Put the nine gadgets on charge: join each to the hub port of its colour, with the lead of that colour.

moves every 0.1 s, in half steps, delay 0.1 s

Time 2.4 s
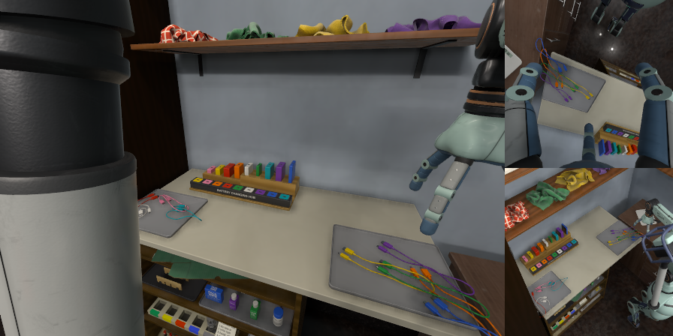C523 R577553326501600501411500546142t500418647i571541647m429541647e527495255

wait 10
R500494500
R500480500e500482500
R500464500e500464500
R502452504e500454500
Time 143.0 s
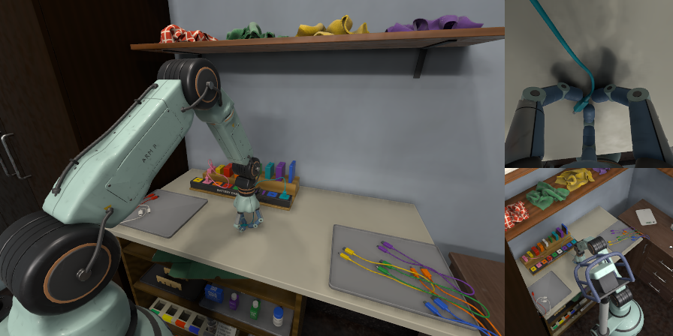C523 R493640427500600500542500409017t500481633i511506633m484509633e464510380

Ri496498500
Ri496498500
Ri496497500
Ri496497500
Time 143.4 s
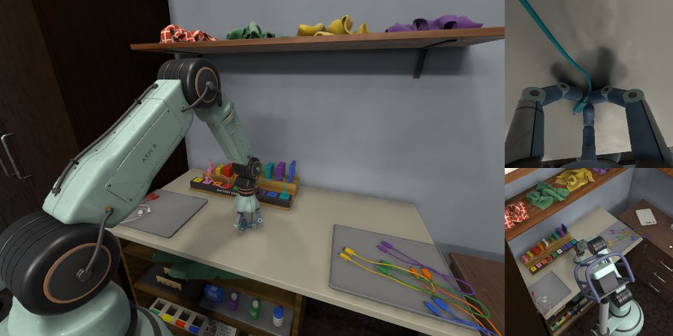C523 R493640427500600500542500409014t500481633i507504633m484509633e464510380

Ri496497500
Ri495498500
Rt500503499i498499498m503498498
Rt500506497i496498495m507496496
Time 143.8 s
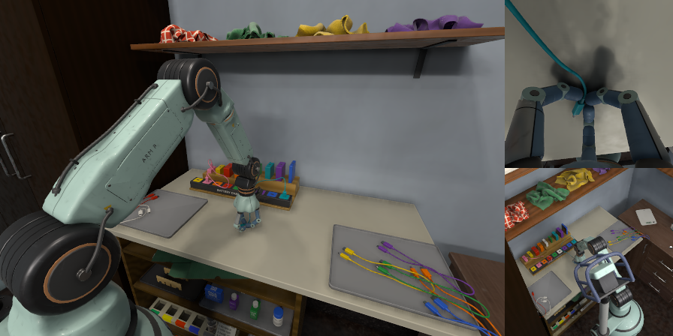C523 R493640427500600500542500409010t500481633i502501633m484509633e464510380

Rt500508497i494497494m509495495
R500498500t500505498i496497496m505497497
R500494500i496497497m504498498
R500490500t500504498i495496496m504498498
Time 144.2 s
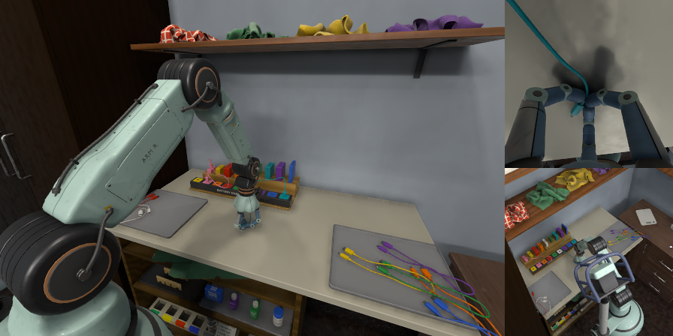C523 R493640427500600500542500409004t500485631i501502631m488507630e464510380

R500486500m505497498
R500476500t500505498
R500468500i494496496m505497497
R500464500
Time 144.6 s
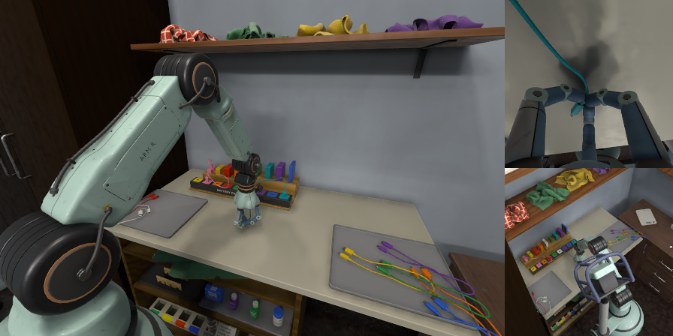C523 R493635427500600500542500409004t500485632i501502631m489507631e464508379

R500462500t500505497i494495495m506497496
R500466500t500506497i493495495
R500478500i493495494m506496496
R500488500
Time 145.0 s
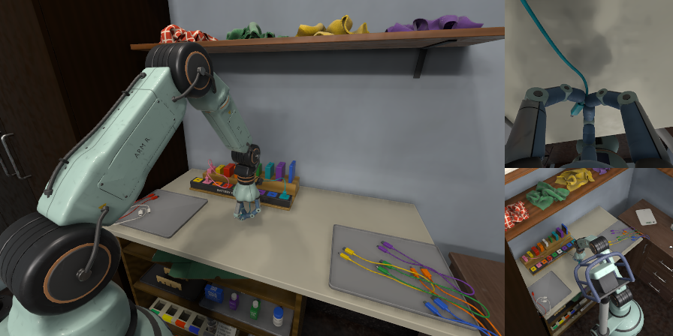C523 R493628427500600500542500409004t500485632i500501632m489507631e462504376

Rt500506496m507496496
Ri492494494
Rt500507496
Ri492494493m507496495
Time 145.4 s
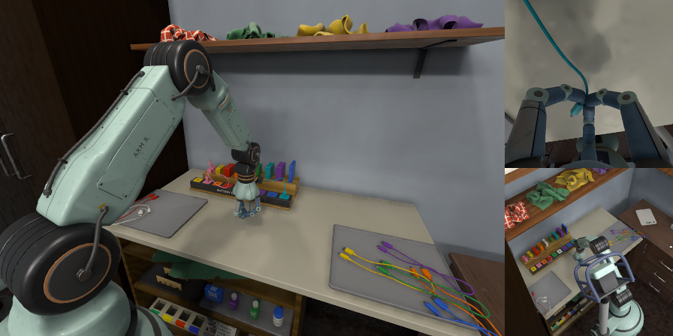C523 R493627427500600500542500409003t500485632i500501632m489506631e461503375

R500494500502498499500i492494493m508496495
R500484500505496497500
R502472499510496497500
R501460497513496494500
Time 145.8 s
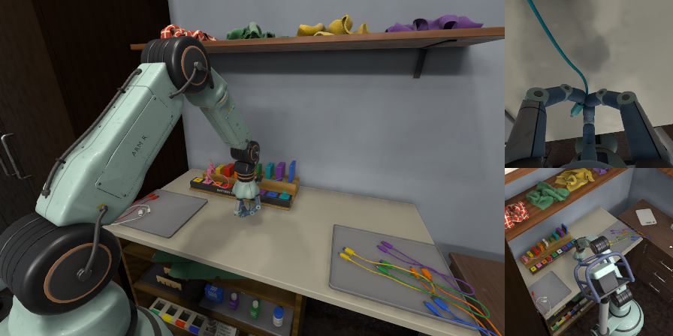C523 R493625427501600503544502410003t500486632i500501632m489506631e461501374

R506450499516496492500
R514440496521494488500
R524430497525494483500
R531424497528494481500
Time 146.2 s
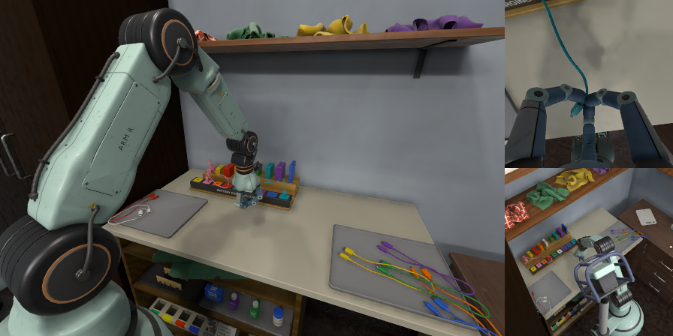C523 R495613427509598517548511413003t500486632i500501632m489506631e457493365

R542422500528494476500
R554420505529496471500
R562424509528496469500
R571428513525498468500
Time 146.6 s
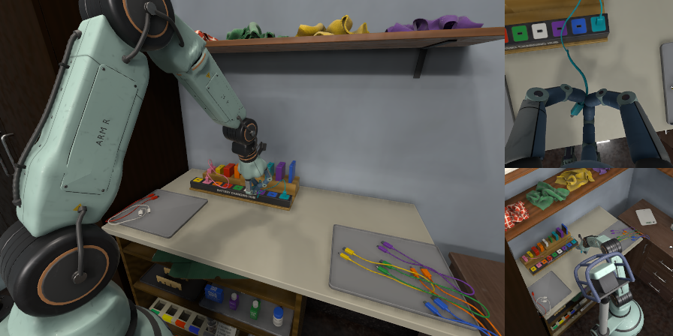C523 R506595428526589538554519418003t500486632i500501632m489506631e451484353

R572438519524498469500
R567446530521496469500
R555452541518494468500
R542462554518492468500
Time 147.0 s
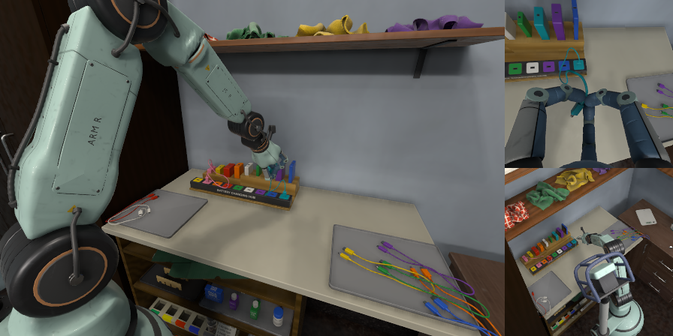C523 R521581434544573553561519423003t500486632i500501632m489506631e450482348

R527474563516490472500
R513482572514486473500
R496490582512484474500
R482500590512484474500
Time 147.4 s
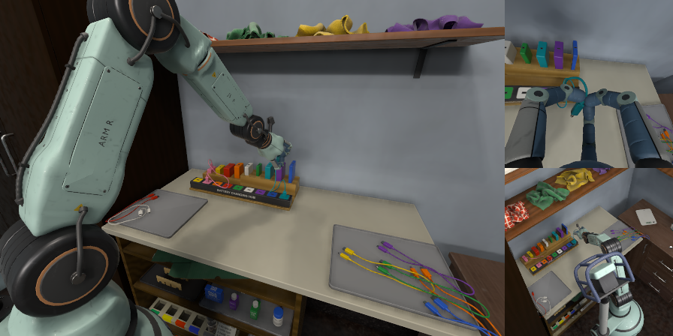C523 R527575448552556564571513431003t500486632i500501632m489506631e453485353

R471508595511484475500
R464512594512484477500
R466512583511486479500
R469512572509488483500
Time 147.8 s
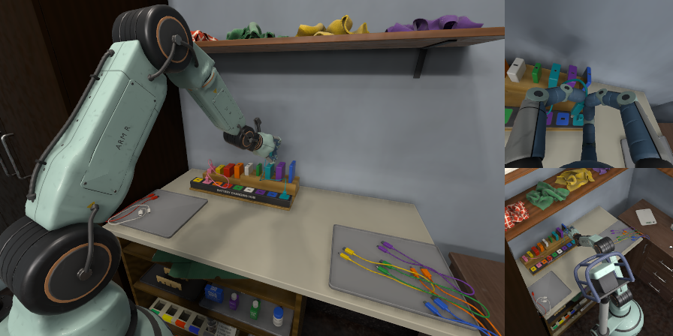C523 R520576469553541574580504440003t500486632i500501632m489506631e455492365

R475508559507490484500
R479506550506492487500
R485506537505494490500
R488504523505496492500
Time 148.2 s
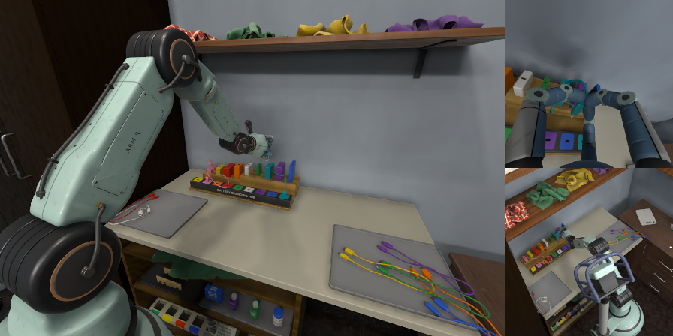C523 R515577482552532579584498446003t500486632i500501632m489506631e455498374

R496502512
hold
hold
R505502511502500499500
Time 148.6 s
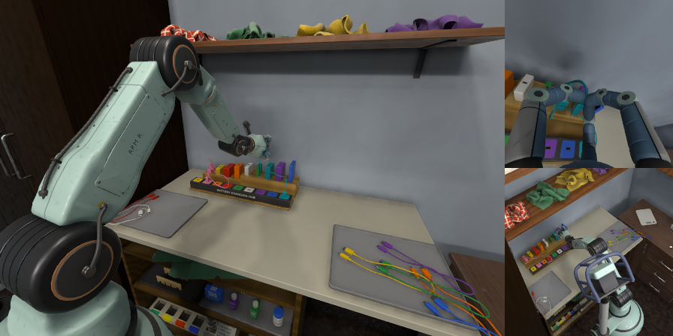C523 R514578484552530580585497447003t500486632i500501632m489506631e455501376

R509506527503500498500
R518510545506500499500
R525512560510500497500
R528514565511500495500
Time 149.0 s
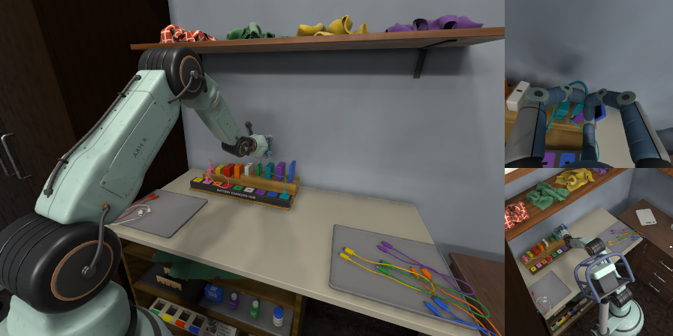C523 R517579492552526581585497447003t500486632i500501632m489506631e456505380

R525514564511500495500
R518510550510500497500
R512506532
R507502515503500498500
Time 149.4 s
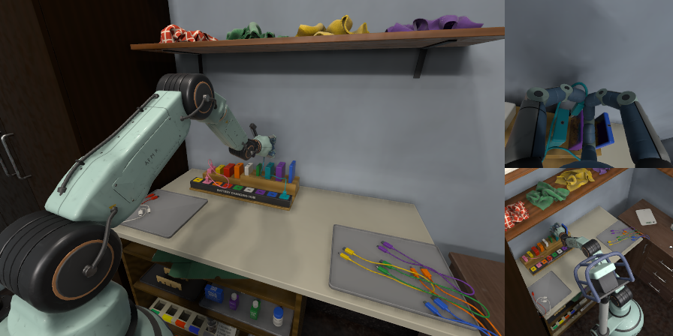C523 R522581504553519583584499446003t500486632i500501632m489506631e460517388

hold
hold
hold
R500506500500498500500
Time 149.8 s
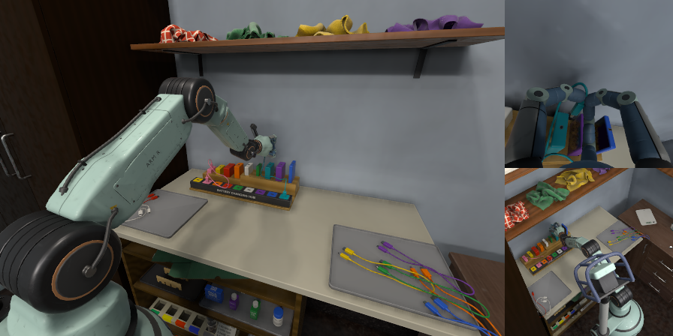C523 R523581505553518583584499446003t500486632i500501632m489506631e460520389

R500512500498498501500
R501520502498498501500
R499526503498498501500
R501530502497498499500
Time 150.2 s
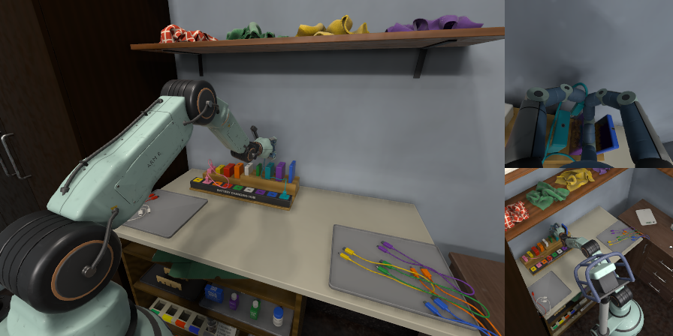C523 R523585505552519583585499448003t500486632i500501632m489506631e461521390

R501528502497496499500
R501522502497496502500
R501514502497498502500
R500506500
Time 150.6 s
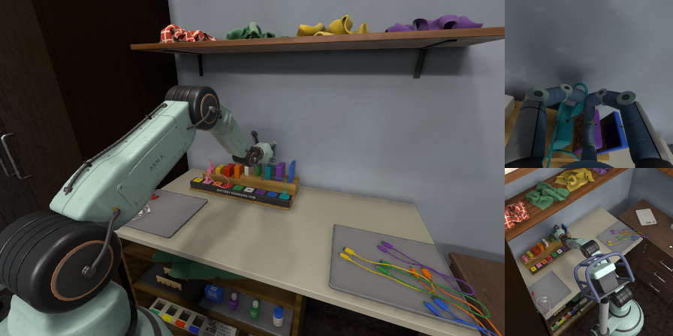C523 R523590506550521584586498449003t500486632i500501632m489506631e462524391

R500502500498500501500
hold
hold
hold
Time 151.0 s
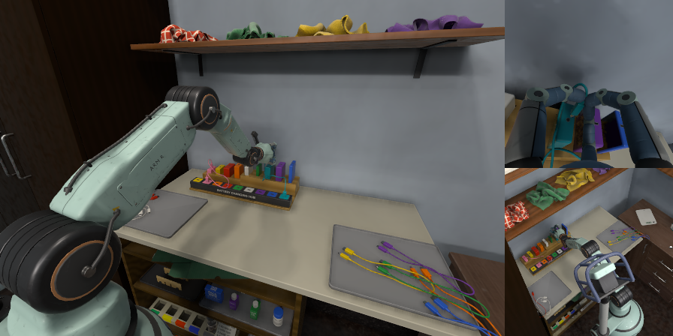C523 R523591506550522584586498450003t500486632i500501632m489506631e462524391

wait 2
R497502499
R496506498
R496508498
R497510499
R501510502
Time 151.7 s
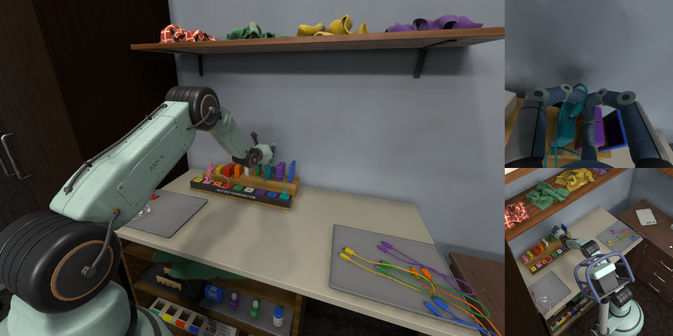C523 R522592505550522584586498450003t500486632i500501632m489506631e462524391

R504508502
R504508502
R504506502
R504506502
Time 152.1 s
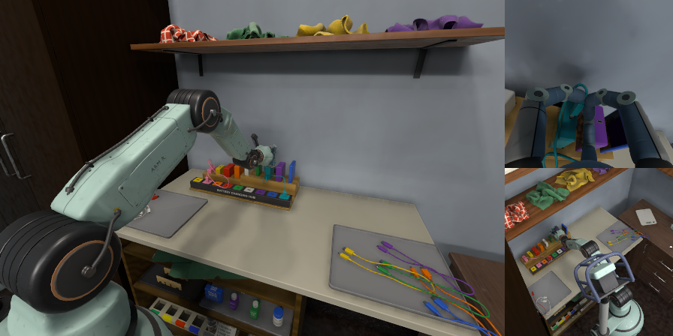C523 R523594506550522584586498450003t500486632i500501632m489506631e462526392

R504506502
R504506502
R503506501
R503506501
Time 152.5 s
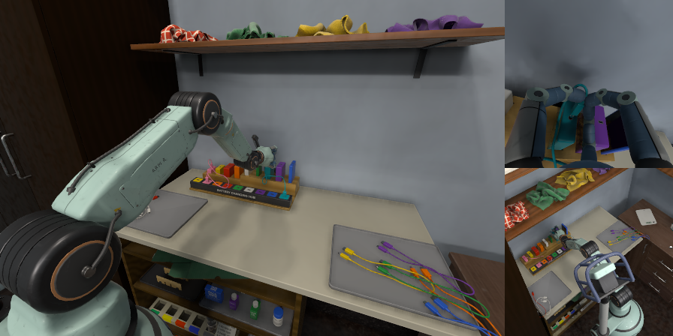C523 R524595506550522584586498450003t500486632i500501632m489506631e463527392

R504506502
R504506502
R503506501
R503506501
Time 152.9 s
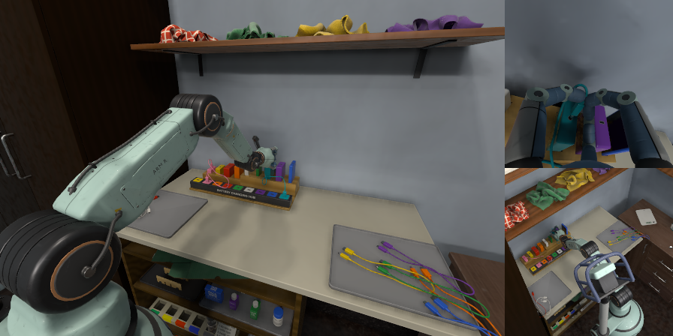C523 R524596507550522584586498450003t500486632i500501632m489506631e463529393

hold
hold
hold
hold
R503504501
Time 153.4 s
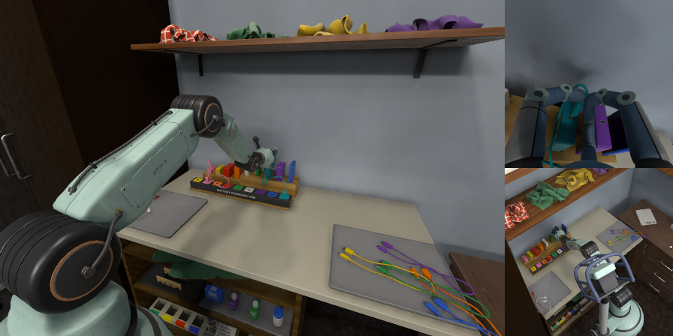C523 R525597507550522584586498450003t500486632i500501632m489506631e464529393

R504506502
R504508502
R504510502
R500500500
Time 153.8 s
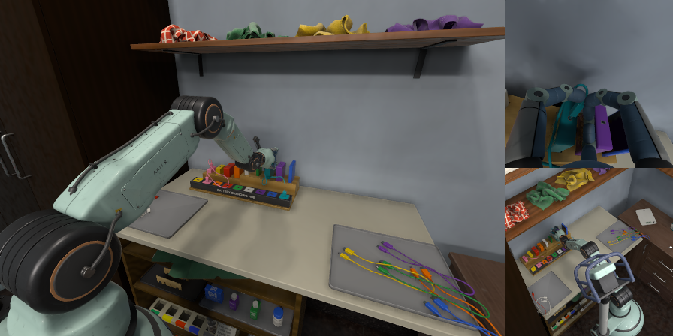C523 R525597507550522584586498449003t500486632i500501632m489506631e464530393

hold
hold
hold
hold
hold
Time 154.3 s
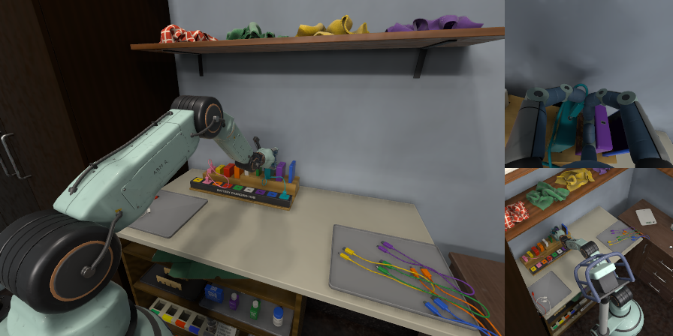C523 R525597507550522584586498449003t500486632i500501632m490506631e464530393

R500506500
R499510498
R496512493497500502500
R492514491493498504500
R491516489485496509500
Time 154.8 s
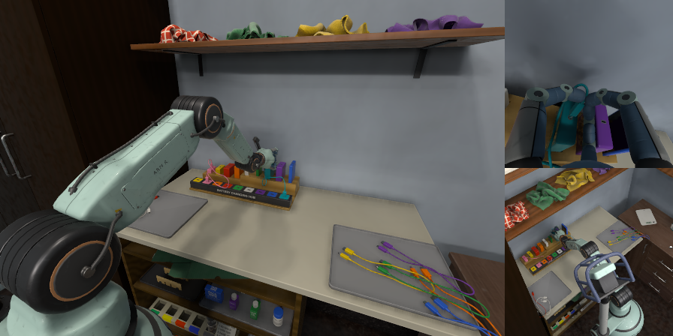C523 R525597507550523584586498449003t500486633i501501632m490506631e464530393

R493518488474496516500
R492518491471496518500
R494520494469496519500
R498516497469496519500
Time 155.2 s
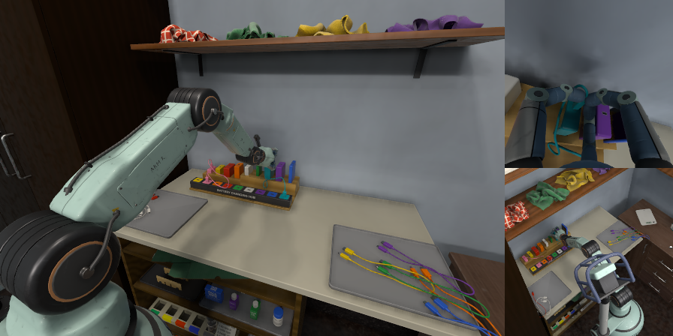C523 R523599504545539580588499452003t500486632i501501632m490506631e463525391

R499516498471496518500
R500518500481496511500
R499518498491498505500
hold
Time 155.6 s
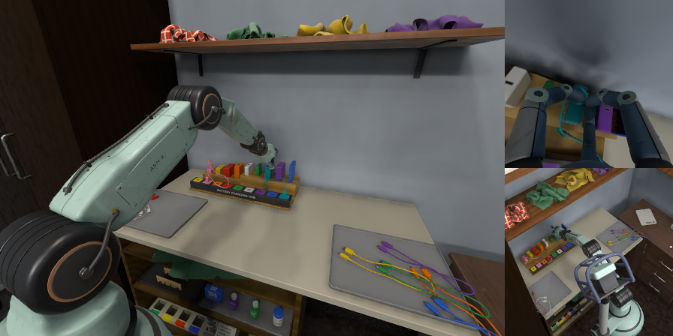C523 R522600504537557573589501454002t500485632i501501632m490506631e464524390

hold
Rt500509495i489493491m508494494
R499522498t500514491i483490484m514491488
R499528498t500516489i481488480m517489485
R499532498
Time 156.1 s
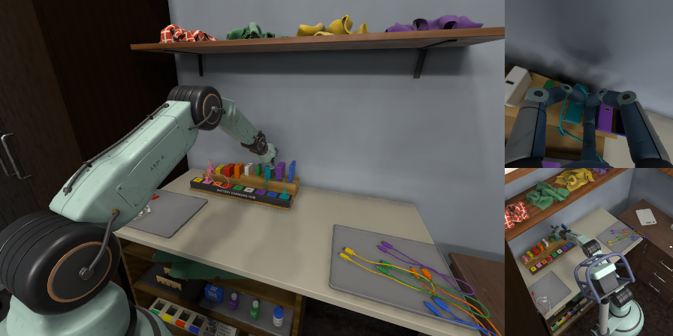C523 R522600504537558573589501454002t500486632i501501632m491506631e464524390

R499536498
R501502502498500501500
R500502500
hold
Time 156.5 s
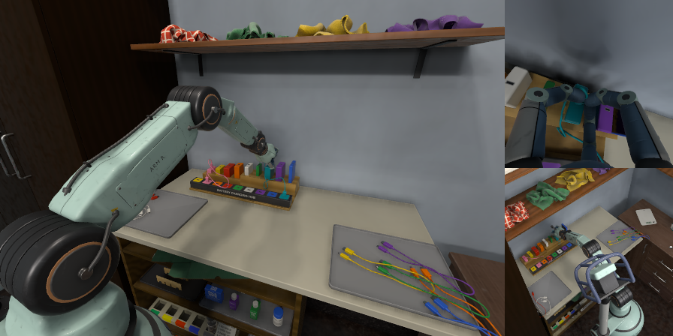C523 R522599504537558573589502454001t500486632i501501631m491506631e464524390

hold
hold
hold
R500500500500500500500
hold
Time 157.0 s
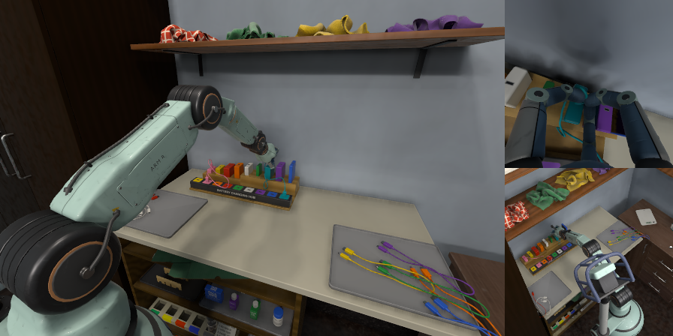C523 R523599504537558573589501454001t500486632i500501631m491506631e464524390

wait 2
Ri482489481
Rt500511493i490493489m511493491
Rt500502498i505502497m501499498
Rt500497501i514507501m494503502
Rt500496500i515508501
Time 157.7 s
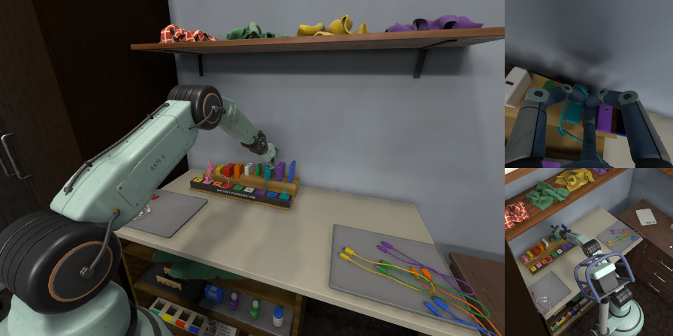C523 R523599504537558573589501454003t500486632i503502631m491507630e464524390

Ri514507502
Rt500497500i506503501m497501501
Ri501501501
hold
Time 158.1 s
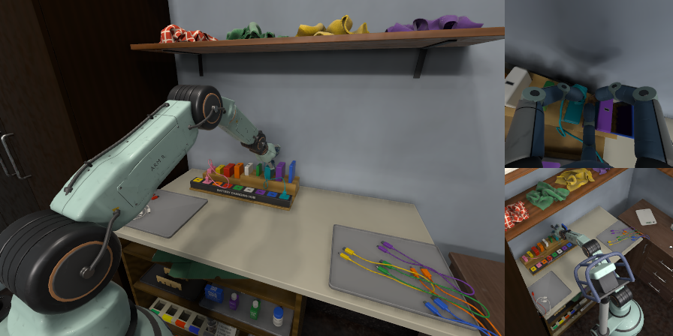C523 R523599504537558573589501454020t500482632i517509632m485509632e464524390

R498500497498500501500
R495496491t500500501
R492488486t500501501
R489482481499500498500t500501500
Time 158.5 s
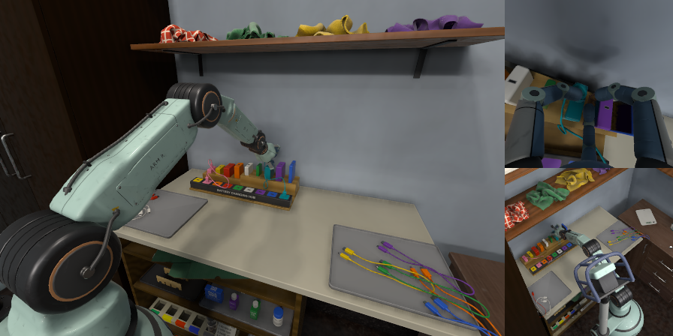C523 R522599503537558573589501454021t500481633i516509633m485509633e464522389

R488478477
R488476477
R490478480
R493484485498500501500
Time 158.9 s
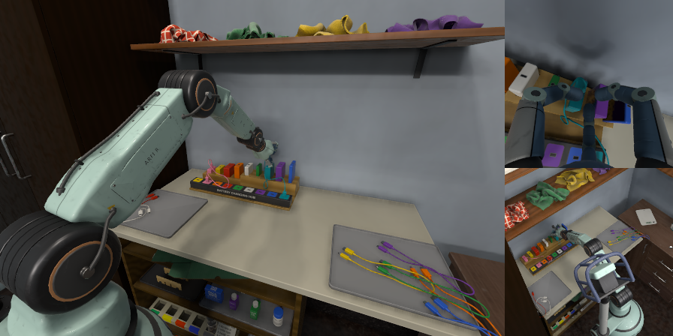C523 R519594498537558572589501454020t500482633i516509633m485509633e462516386

hold
R499498498
hold
R500500500
hold
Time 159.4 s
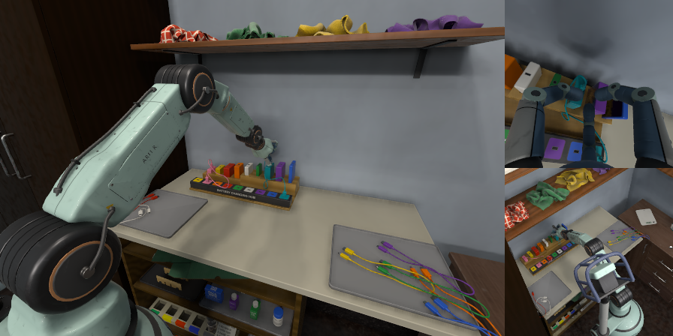C523 R518592497537559572589501454020t500482633i516509633m485509633e461513384

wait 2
R499494494t500498500i502501500m498501500
R493488485
R484482477499500503500
R473482472497500507500
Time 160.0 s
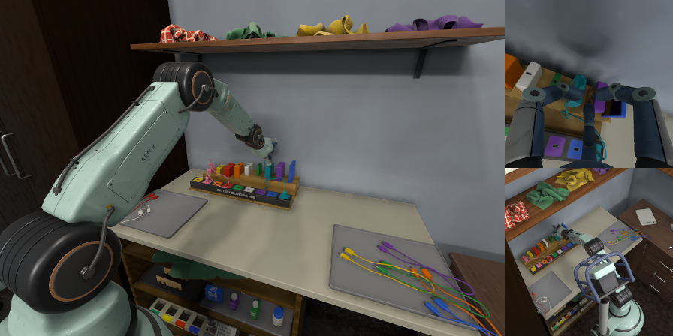C523 R518591495537559572589501454022t500481633i517510633m484509633e460511383

R460484466495498510500
R448488464494498513500
R432492461491500517500
R420500460489500521500
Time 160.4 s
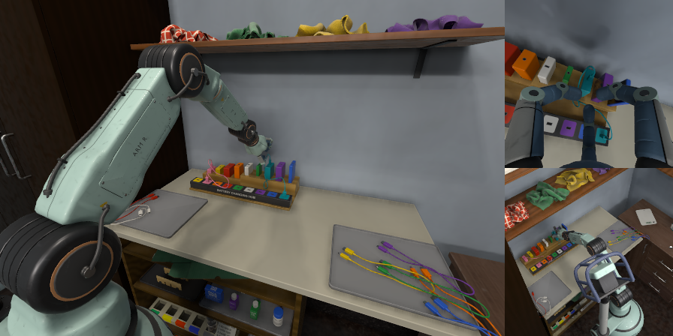C523 R509587488533563570589505454024t500480633i517510633m483510633e456503378

R406508464487502524500
R396518467484502528500
R393522469482502528500
R394524471481502526500
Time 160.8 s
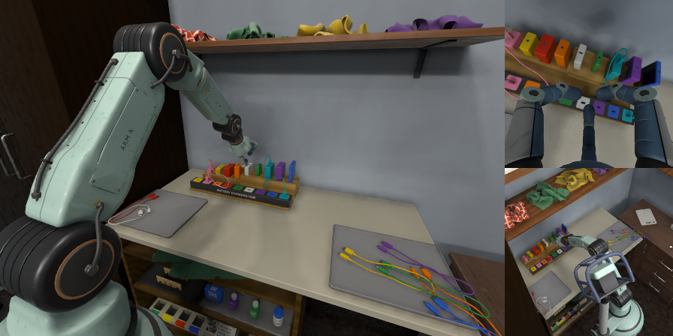C523 R489589480521574564586516452024t500480633i517510633m483510633e449495373

R394524471480502524500
R392524472480500521500
R389524471479502520500
R391524470478502518500
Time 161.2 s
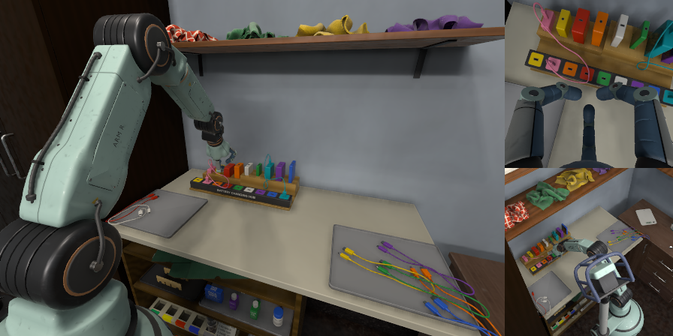C523 R465595473508585552582524448024t500480633i517510633m483510633e442493371

R394524471477502516500
R392524472476502514500
R392524472476502510500
R392524472476502507500
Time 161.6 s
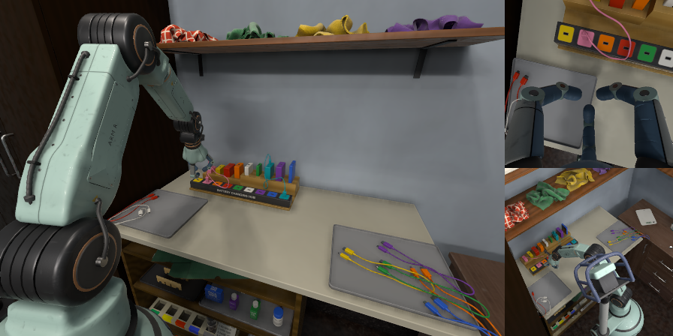C523 R440601466498593537578524442024t500480633i517510633m483510633e435492373

R391524470478502506500
R391524470479500504500
R392526472479500501500
R397528473480500498500
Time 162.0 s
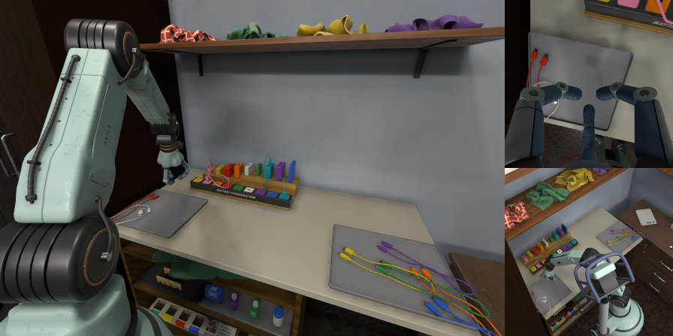C523 R416606459495598521576517438024t500480633i517510633m483510633e426495376

R403530475482498497500
R410534475484496496500
R422536479488496496500
R436534483491496496500
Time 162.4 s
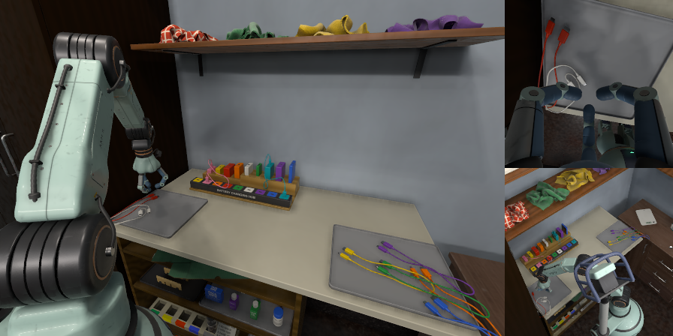C523 R395613453498600507577506437024t500480633i517510633m483510633e415500381

R451532485493496500500
R466528490496496500500
R477522493497496499500
R486514497
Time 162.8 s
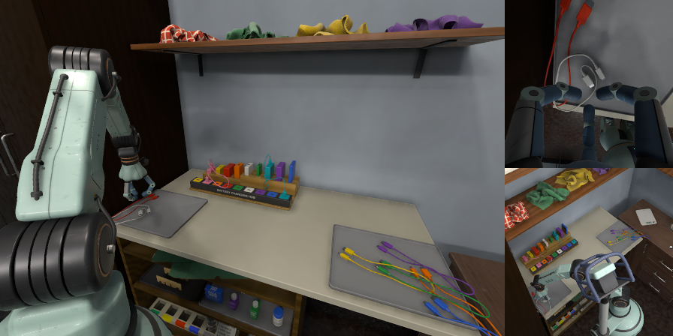C523 R383620450500600501579501439024t500480633i517510633m483510633e408505384

R493506500498498501500
R497502499
hold
hold
